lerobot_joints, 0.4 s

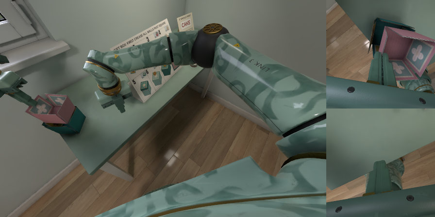R joints 98 1 -102 78 -116 94 -147, 478 49 922, 1 0 -100, 27 -96 0, 0. L joints 94 49 -85 70 131 -111 40, 566 356 982, -5 -13 -99, -29 -95 14, 0. Torso joints 316. Base. Head -18 54. Camera 144 -22 1341, 55 -18 -81, -31 -95 0
{"right_j1.pos": 97.8, "right_j2.pos": 1.2, "right_j3.pos": -101.9, "right_j4.pos": 78.0, "right_j5.pos": -116.0, "right_j6.pos": 93.5, "right_j7.pos": -146.8, "right_grip.pos": 0, "left_j1.pos": 94.4, "left_j2.pos": 48.9, "left_j3.pos": -85.2, "left_j4.pos": 69.7, "left_j5.pos": 131.3, "left_j6.pos": -111.0, "left_j7.pos": 40.0, "left_grip.pos": 0, "t1.pos": 315.7, "forward.pos": 0.0, "left.pos": 0.0, "turn_left.pos": 0.0, "pan.pos": -18.3, "tilt.pos": 54.4}

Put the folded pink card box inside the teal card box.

{"right_j1.pos": 97.7, "right_j2.pos": 1.2, "right_j3.pos": -101.9, "right_j4.pos": 77.9, "right_j5.pos": -116.0, "right_j6.pos": 93.5, "right_j7.pos": -146.8, "right_grip.pos": 0, "left_j1.pos": 88.4, "left_j2.pos": 48.2, "left_j3.pos": -83.8, "left_j4.pos": 67.1, "left_j5.pos": 125.9, "left_j6.pos": -104.3, "left_j7.pos": 33.9, "left_grip.pos": 0, "t1.pos": 315.7, "forward.pos": 0.0, "left.pos": 0.0, "turn_left.pos": 0.0, "pan.pos": -18.3, "tilt.pos": 54.4}
